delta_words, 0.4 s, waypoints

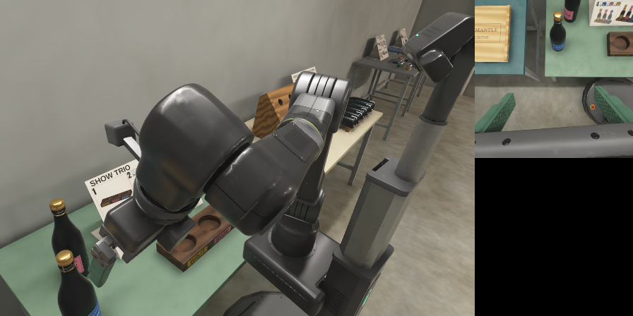R -109 326 285, -37 90 23, 53 0 85, 110. Base. Camera 1609, 5 52 85, 100 -9 0

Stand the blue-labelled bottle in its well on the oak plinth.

R left 103 down 71 away 79 tipnear 4 ccw 4 tipright 8 close 34
